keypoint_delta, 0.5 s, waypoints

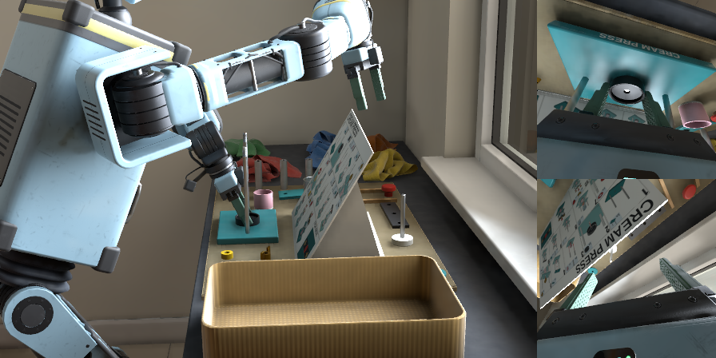R 225 336 1773, 23 97 -12, 46 0 89, 110. L -68 607 1768, 42 91 1, -3 0 100, 57. Base. Camera 654, -1 28 96, 100 3 0

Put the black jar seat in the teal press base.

R500500500 L500502500500500515501500486 B500500500
